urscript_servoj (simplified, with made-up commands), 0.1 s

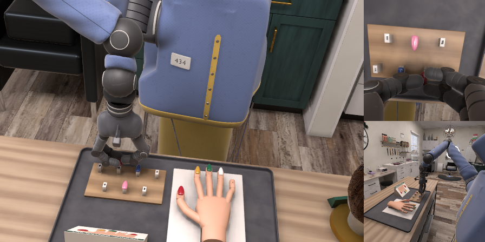R joints 139 34 -121 134 -62 26 -91, 548 -134 51, 2 0 -100, 12 -99 0, 0, tips 0 -13 158, 15 9 160, -15 9 160. Torso joints 454. Base. Camera 1332 110 936, -74 -9 -66, -19 98 8
servoj([2.4198, 0.5902, -2.1127, 2.3314, -1.0845, 0.4536, -1.5963])
rq_move(255)
set_thumb([0.000, -0.013, 0.158])
set_index([0.015, 0.009, 0.160])
set_middle([-0.015, 0.009, 0.160])
set_torso([0.454])
set_base([0.000, 0.000, 0.0000])

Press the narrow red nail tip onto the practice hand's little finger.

servoj([2.4436, 0.5749, -2.0693, 2.3834, -1.0501, 0.3667, -1.5029])
set_thumb([0.000, -0.010, 0.157])
set_index([0.015, 0.006, 0.159])
set_middle([-0.015, 0.006, 0.159])
set_base([0.000, 0.000, 0.0005])
